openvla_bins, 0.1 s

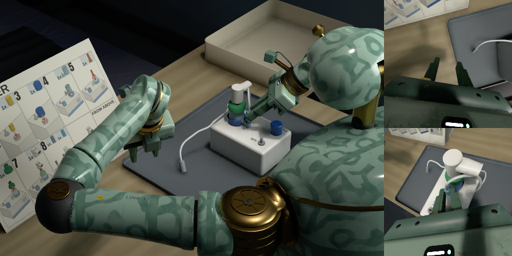R 147 -37 1569, -69 52 50, 12 -60 79, 13. L -106 57 1427, -10 56 82, 93 -24 27, 40. Base. Camera 1053, -2 -79 -61

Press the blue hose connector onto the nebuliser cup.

128 128 128 128 128 128 1 128 128 128 128 128 128 94 128 128 128
